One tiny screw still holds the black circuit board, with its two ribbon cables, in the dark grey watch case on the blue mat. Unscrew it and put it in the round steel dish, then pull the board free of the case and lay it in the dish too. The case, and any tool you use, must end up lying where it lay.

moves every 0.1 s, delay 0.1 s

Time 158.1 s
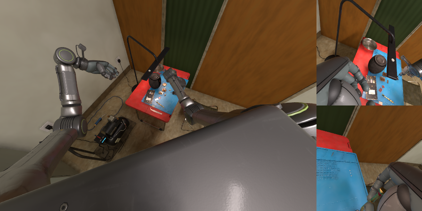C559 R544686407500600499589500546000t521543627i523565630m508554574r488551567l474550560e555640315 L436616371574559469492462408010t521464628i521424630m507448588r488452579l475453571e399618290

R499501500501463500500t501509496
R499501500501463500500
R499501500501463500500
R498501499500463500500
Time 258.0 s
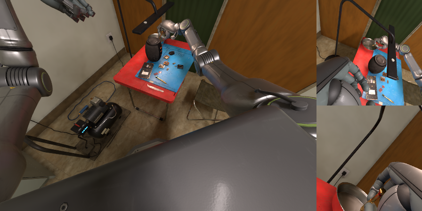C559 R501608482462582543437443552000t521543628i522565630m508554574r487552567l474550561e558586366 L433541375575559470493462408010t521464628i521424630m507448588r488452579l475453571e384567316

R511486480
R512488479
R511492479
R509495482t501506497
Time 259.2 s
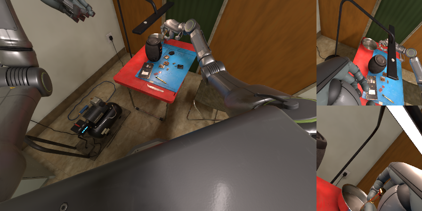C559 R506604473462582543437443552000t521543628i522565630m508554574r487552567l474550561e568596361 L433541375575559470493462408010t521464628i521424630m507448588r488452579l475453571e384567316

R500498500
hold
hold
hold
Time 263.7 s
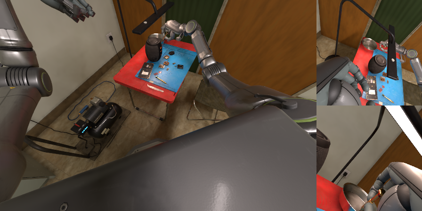C559 R508605472462582543437443552000t521543628i522565630m508554574r487552567l474550561e570598360 L433541375575559470493462408010t521464628i521424630m507448588r488452579l475453571e384567316

R509498487i501495497
R510499487
hold
R504498495
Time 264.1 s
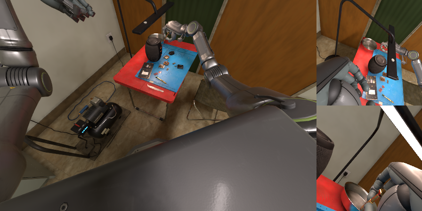C559 R510605469462582543437443552000t521543628i522565630m508554574r487552567l474550561e573600358 L433541375575559470493462408010t521464628i521424630m507448588r488452579l475453571e384567316

hold
hold
hold
R499493501
R498488504
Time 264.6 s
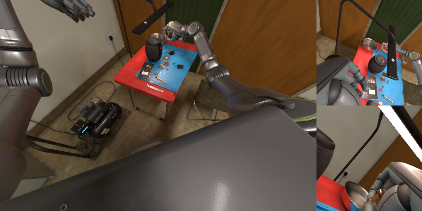C559 R511605468462582543437443552000t521543628i522565630m508554574r487552567l474550561e575600358 L433541375575559470493462408010t521464628i521424630m507448588r488452579l475453571e384567316

R497486507
R496488508
R497493506
R498495503
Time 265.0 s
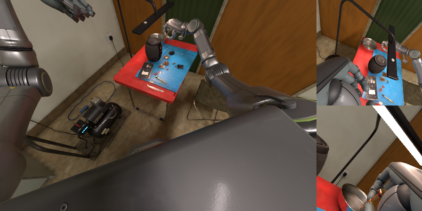C559 R510602470462582543437443552000t521543628i522565630m508554574r487552567l474550561e573597360 L433541375575559470493462408010t521464628i521424630m507448588r488452579l475453571e384567316

hold
hold
hold
R509494488
R519490476
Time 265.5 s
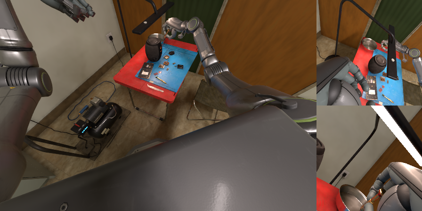C559 R510601471462582543437443552000t521543628i522565630m508554574r487552567l474550561e573597360 L433541375575559470493462408010t521464628i521424630m507448588r488452579l475453571e384567316

R530487462
R535485452t501506497
R536484446t501507496i501494497
R535482442t501508496i501493496
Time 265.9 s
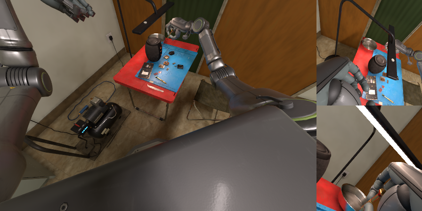C559 R517598462462582544437443552000t521543628i522565630m508554574r487552567l474550561e583601355 L433541375575559470493462408010t521464628i521424630m507448588r488452579l475453571e384567316

R531479440t501509496i501492496
R526476438t502510495i502491495
R519475440t502511495
R514476444
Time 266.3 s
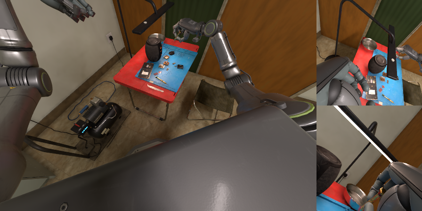C559 R528592443462581544437442552000t521543628i522565630m508554574r487552567l474550561e606603343 L433541375575559470493462408010t521464628i521424630m507448588r488452579l475453571e384567316

R510479453i501490495
R508483462t501510495
R505488475
hold
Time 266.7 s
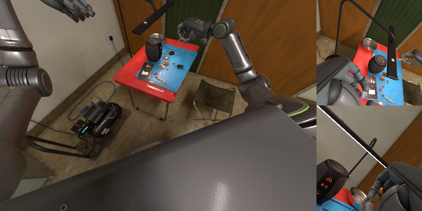C559 R531586430462581544437442552000t521543628i522565630m508554574r487552567l474550561e615600339 L433541375575559470493462408010t521464628i521424630m507448588r488452579l475453571e384567316

hold
hold
hold
hold
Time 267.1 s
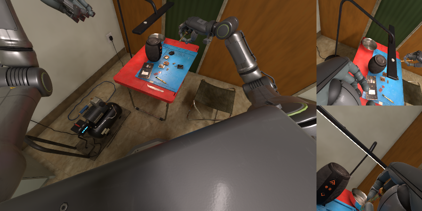C559 R532585427462582543437443552000t521543628i522565630m508554574r487552567l474550561e618599337 L433541375575559470493462408010t521464628i521424630m507448588r488452579l475453571e384567316

R500497499
R500495499e498498501 Le501501500
R500491499e497494501 L500500499e501500499
R500487499e497491501 Le502500498
R499484499e497487501 Le502499497
R499481499e497484501 Le502498496
